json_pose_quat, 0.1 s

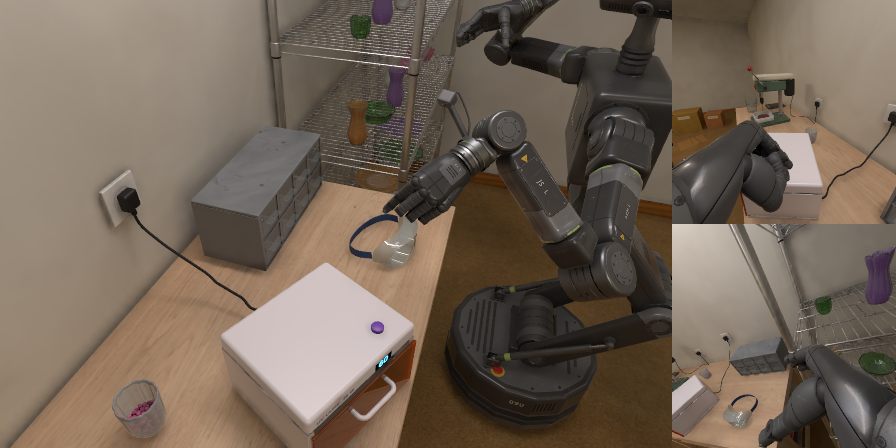R 349 -41 1274, 13 85 -51, 99 -14 2, 96, tips 15 -12 123, 21 106 124, 4 106 125, -13 107 122, -28 104 102. L 425 605 1180, 66 16 -73, -9 -95 -29, 0, tips 21 -44 81, 17 -48 124, 6 -44 74, -10 -41 66, -22 -38 60. Camera 304 1225 1664, 26 -73 -64, -94 -33 0
{"right": {"position": [0.349, -0.041, 1.274], "rotation": [0.318, -0.653, -0.575, -0.376], "gripper": 0.096, "thumb": [0.015, -0.012, 0.123], "index": [0.021, 0.106, 0.124], "middle": [0.004, 0.106, 0.125], "ring": [-0.013, 0.107, 0.122], "little": [-0.028, 0.104, 0.102]}, "left": {"position": [0.425, 0.605, 1.180], "rotation": [0.123, -0.926, 0.095, -0.343], "gripper": 0.000, "thumb": [0.021, -0.044, 0.081], "index": [0.017, -0.048, 0.124], "middle": [0.006, -0.044, 0.074], "ring": [-0.010, -0.041, 0.066], "little": [-0.022, -0.038, 0.060]}}

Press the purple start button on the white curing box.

{"right": {"rotation": [0.318, -0.653, -0.575, -0.377]}, "left": {"position": [0.410, 0.654, 1.153], "rotation": [0.180, -0.940, 0.091, -0.276], "index": [0.017, -0.048, 0.125], "middle": [0.006, -0.044, 0.075]}}
